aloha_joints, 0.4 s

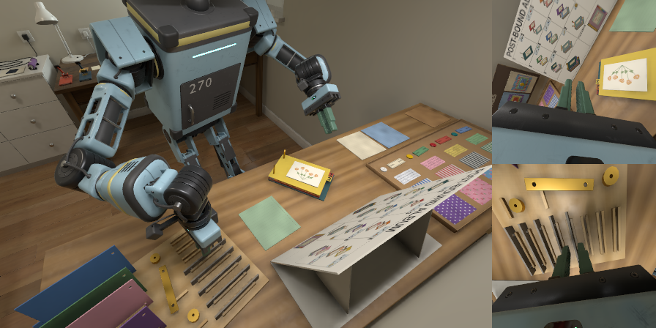R joints 71 47 -44 92 61 -105 -60, 519 -359 67, 0 -5 -100, -100 0 0, 15. L joints 62 40 -44 128 -151 72 -29, 531 126 183, 76 -37 -54, -62 -13 -78, 10. Torso joints 456. Base. Camera 803 -449 600, -55 47 -69, 67 74 -3
[1.079, 0.693, -0.776, 2.234, -2.631, 1.257, -0.505, 0.10, 1.234, 0.822, -0.774, 1.605, 1.071, -1.835, -1.043, 0.14, 0.456, 0.000, 0.000, 0.000]

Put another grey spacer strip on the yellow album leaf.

[1.079, 0.694, -0.776, 2.234, -2.630, 1.257, -0.505, 0.10, 1.195, 0.811, -0.790, 1.574, 1.039, -1.775, -1.059, 0.14, 0.456, 0.000, 0.000, 0.000]
